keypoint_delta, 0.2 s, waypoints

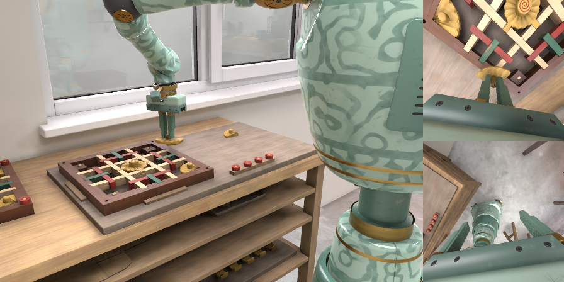R 539 133 1033, 0 100 0, 100 0 -2, 110. L -133 340 1045, 1 100 -1, -91 1 42, 14. Base. Camera 438, 0 33 94, 100 1 0

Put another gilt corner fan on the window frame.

R500500500 L453507524510500495485501508 B500500500
